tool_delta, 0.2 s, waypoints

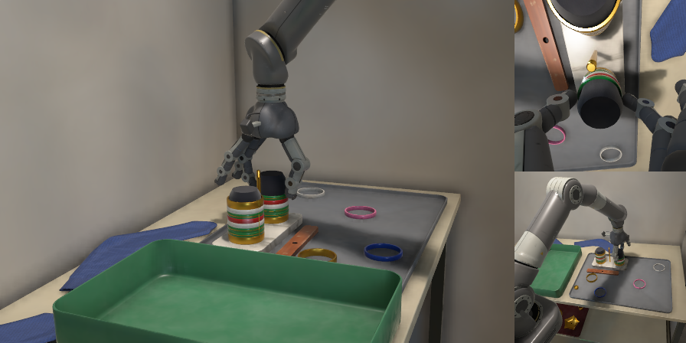R 22 337 1202, -1 100 1, -82 -1 57, 67, tips 0 -47 176, 30 111 167, 0 43 178, -30 110 168. Camera 433, -1 25 97, 100 2 0

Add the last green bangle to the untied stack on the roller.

R499500500500500500502t500501500i500507495m500499500r500507495
